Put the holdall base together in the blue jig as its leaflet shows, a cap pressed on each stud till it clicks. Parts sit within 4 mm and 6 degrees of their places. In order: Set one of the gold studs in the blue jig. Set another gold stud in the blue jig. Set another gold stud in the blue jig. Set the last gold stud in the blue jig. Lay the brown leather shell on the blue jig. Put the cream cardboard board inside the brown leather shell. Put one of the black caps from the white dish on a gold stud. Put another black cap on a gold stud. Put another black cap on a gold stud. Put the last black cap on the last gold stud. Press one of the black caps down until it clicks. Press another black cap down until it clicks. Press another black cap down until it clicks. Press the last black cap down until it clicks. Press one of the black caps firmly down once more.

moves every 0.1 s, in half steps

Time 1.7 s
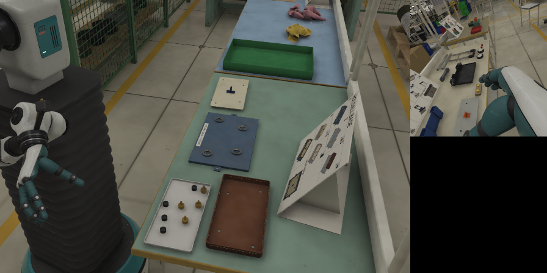C536 R423654401574557464457498410096t515488623i521606624m504606625r487607622l472604602e342677468

R502498501
Rm500498500
Ri498500500m500481499r500489501l500498501
R501496504i496500500m500456485r500458494l502476507
Ri495500500m502444462r502436467l506446496
Rm502458456r503448447l507439468
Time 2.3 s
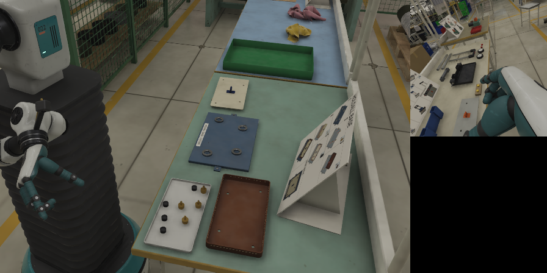C536 R423654401574557464457498410080t515488623i517606624m504562610r488563614l474578609e343677468

Ri498500500m502482468r502476456l504462454
R502498501l502488463
Rm500499494l500500483
Rm500500496r500501495l501500495
R507504503499496506500r500501496
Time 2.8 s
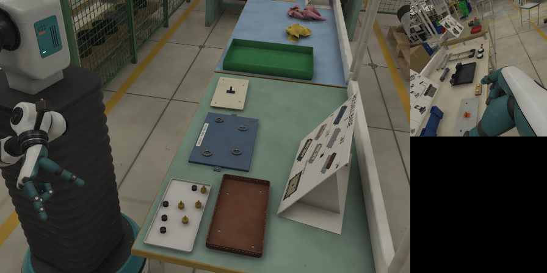C536 R423654401574557464457498410072t515488623i516605624m506544575r490540568l479539560e343677468

R514516505499488515500l500500499
R520528506501482522500l500500499
R524534507503476528500
R529538508502474533500
R529540508502474534500
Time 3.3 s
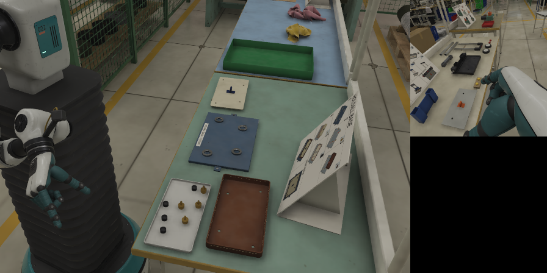C536 R428662402565572476474492404072t515488623i516605624m506544575r490540566l479539560e345678468

R529540510502474533500
R529540510502472533500
R529538511501470531500
R529536511501470531500
R528532512501470529500
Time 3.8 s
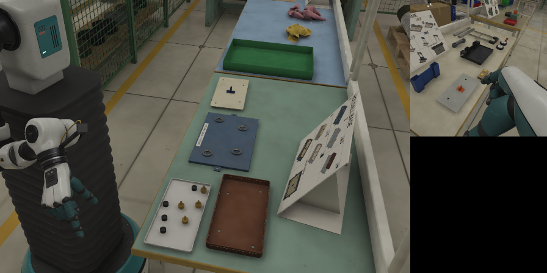C536 R434673405548587491500490401072t515488623i516605624m506544575r490540566l479539560e353678469

R528530514500468527500
R526530516500466525500
R527530518499464523500
R527528518499464523500
R527528518499464523500
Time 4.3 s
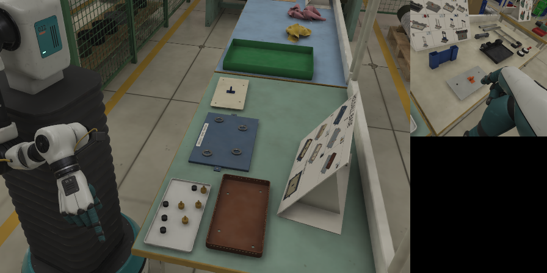C536 R440681409530595502530492405072t515488623i516605624m506544575r490540566l479539560e359678469

R527526520499464523500
R527524520499464521500
R530522522498464519500
R527520520498462517500
R528518522497460515500
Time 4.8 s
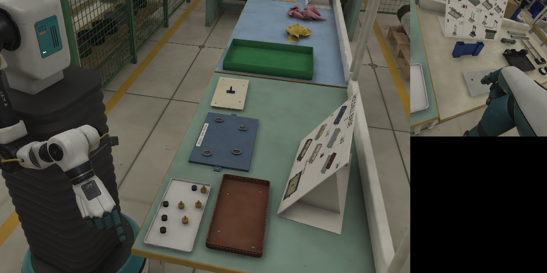C536 R446688413512599507558499419072t515488623i516605624m506544575r490540566l479539560e367677470

R526516523497460515500
R526514523497460513500
R526514523497460513500
R528514524496460511500
R528512524496460511500
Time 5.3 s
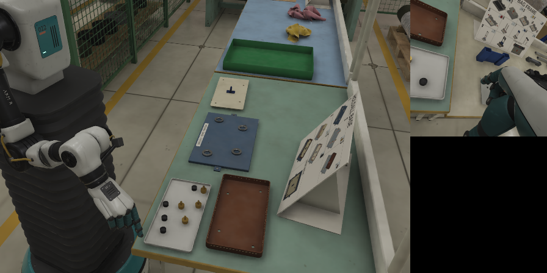C536 R452692418499600506581505442072t515488623i516605624m506544575r490540566l479539560e374676471

R528510524496460509500
R528508524496460507500
R527508526495458505500
R529506526495458505500
R529504526495458503500
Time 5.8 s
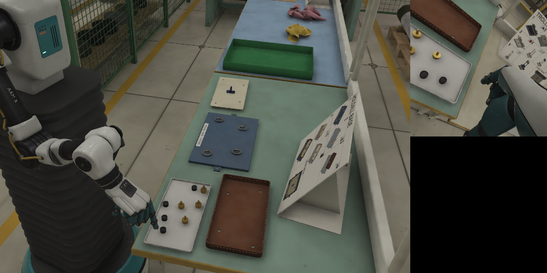C536 R458695423491600501596509473072t515488623i516605624m506544575r490540566l479539560e380674472

R529502526496458501500
R529502526496458501500
R528502524494458501500
R529500526494458501500
R529500528494458499500
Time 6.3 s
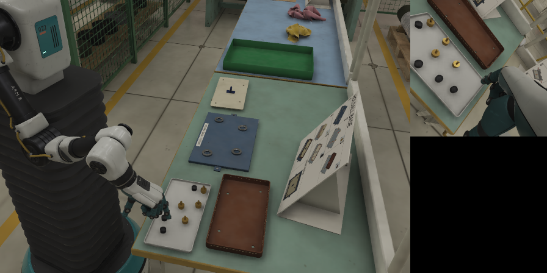C536 R465696428491599494599510503072t515488623i516605624m506544575r490540566l479539560e387672472

R529498528495460497500
R529496528495460495500
R529494528494460493500
R532494529494458491500
R532494529494460491500
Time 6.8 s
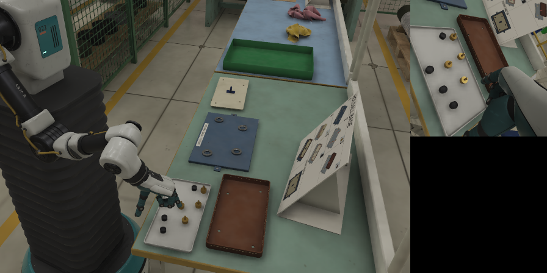C536 R473696434499599486592506539072t515488623i516605624m506544575r490540566l479539560e392669473

R532492529494460491500
R530492530494458491500
R530492530494458491500
R530492530493460489500
R532490531493460487500
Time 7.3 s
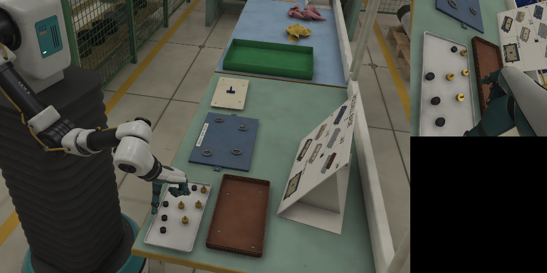C536 R481695441512598483574503568072t515488623i516605624m506544575r490540566l479539560e398666474

R531486534493462487500
R531486536492462485500
R531484536494462483500
R531484534494462483500
R531482534494462483500
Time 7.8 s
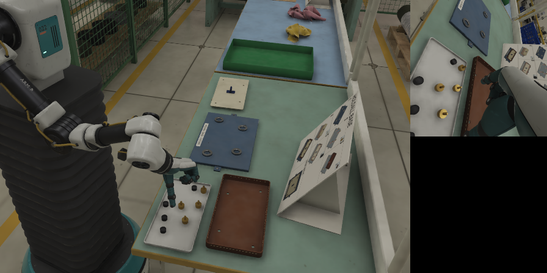C536 R490692449529594484549500587072t515488623i516605624m506544575r490540566l479539560e403663476

R531482536494462483500
R529484536493462481500
R531482536493462481500
R528484532494466483500
R525486527497472486500
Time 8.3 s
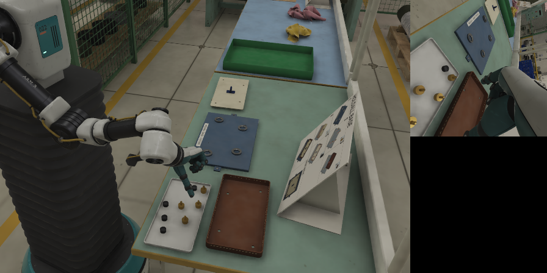C536 R498688456547588490520500598072t515488623i516605624m506544575r490540566l479539560e408659477

R515490519498482490500
R507494511499490496500
hold
R499496502
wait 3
R499496502
R497496505
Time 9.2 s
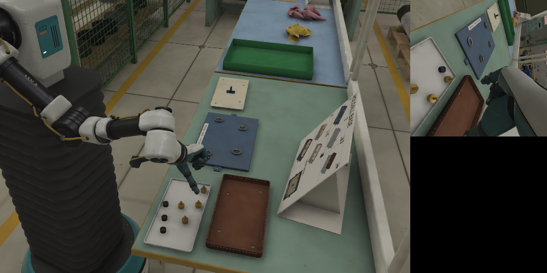C536 R500688458549587493514500599072t515488623i516605624m506544575r490540566l479539560e409657477

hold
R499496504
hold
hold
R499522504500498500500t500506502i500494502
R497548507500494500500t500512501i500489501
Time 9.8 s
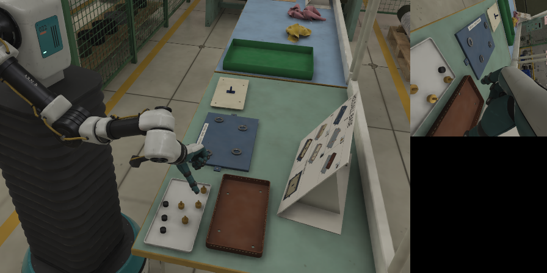C536 R500688458550587493514500599070t515489623i516604624m506544575r490540566l479539560e409657477

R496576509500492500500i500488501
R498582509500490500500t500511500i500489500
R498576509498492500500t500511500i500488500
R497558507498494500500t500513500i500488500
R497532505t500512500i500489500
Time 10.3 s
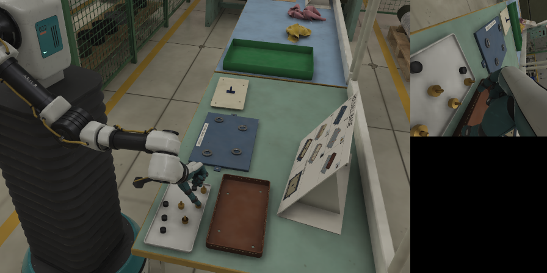C536 R499707460549587496507500600041t515508625i516584626m506544575r490540566l479539560e409657476

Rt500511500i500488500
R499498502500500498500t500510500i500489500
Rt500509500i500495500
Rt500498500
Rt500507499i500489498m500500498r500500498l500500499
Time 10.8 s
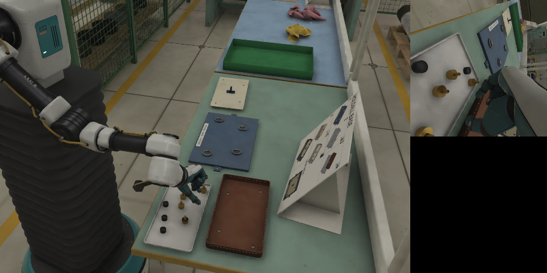C536 R499708460550587497507500600021t515521625i516572626m506544575r490540566l479539560e409658476

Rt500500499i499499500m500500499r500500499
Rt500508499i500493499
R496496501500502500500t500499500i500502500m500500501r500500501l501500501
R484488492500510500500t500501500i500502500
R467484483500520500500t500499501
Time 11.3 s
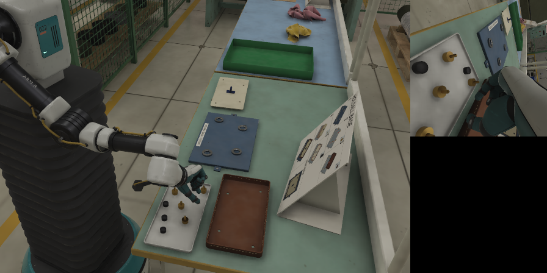C536 R499708460550587496507500600015t515525624i516567625m506544574r490540566l479539559e407659476

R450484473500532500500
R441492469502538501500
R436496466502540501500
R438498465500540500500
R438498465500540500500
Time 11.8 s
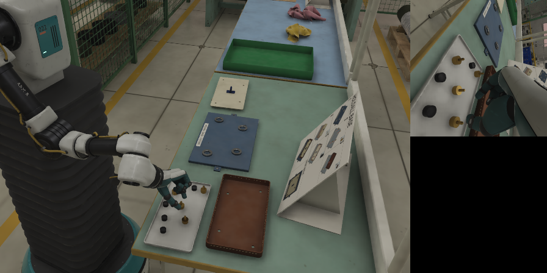C536 R485706451546587482537499593017t515524625i515569625m506544574r490540566l479539560e392671479

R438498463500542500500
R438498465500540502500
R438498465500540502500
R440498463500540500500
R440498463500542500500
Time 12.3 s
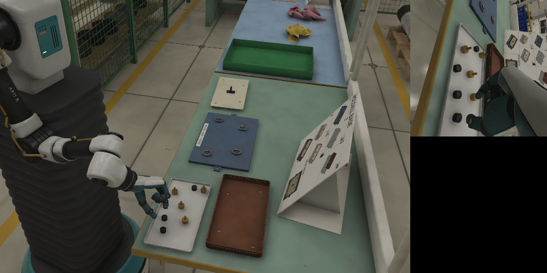C536 R470706442537587469566499575017t515524625i515569625m506544574r490540566l479539560e375678481

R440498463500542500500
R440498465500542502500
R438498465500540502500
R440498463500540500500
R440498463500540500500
